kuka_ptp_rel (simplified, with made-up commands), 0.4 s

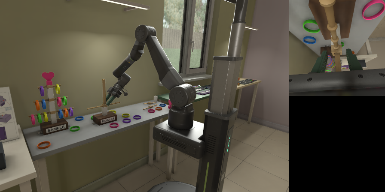R joints -3 47 82 56 57 66, 581 143 137, 10 70 -71, -99 15 0, 43. Torso joints 451. Base. Camera -394 853 522, 63 -73 -27, -75 -66 3

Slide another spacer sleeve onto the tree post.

PTP_REL {A1 4.30, A2 -4.04, A3 -0.17, A4 -16.36, A5 1.78, A6 8.98}
